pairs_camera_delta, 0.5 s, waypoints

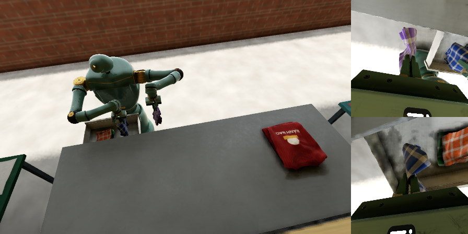R -436 45 1418, 7 62 78, -99 16 -4, 7. L -155 -59 1313, 5 62 78, -99 14 -5, 3. Base. Camera 1955, -4 -62 -78

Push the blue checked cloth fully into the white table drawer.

R: position x=+1 y=-9 z=-12 rotation rx=-0.1 ry=-1.2 rz=+0.9 grip=+1 | L: position x=+0 y=+0 z=+0 rotation rx=+0.5 ry=+0.0 rz=+0.2 grip=-3 | base forward=+0 left=-1 turn_left=+0.0
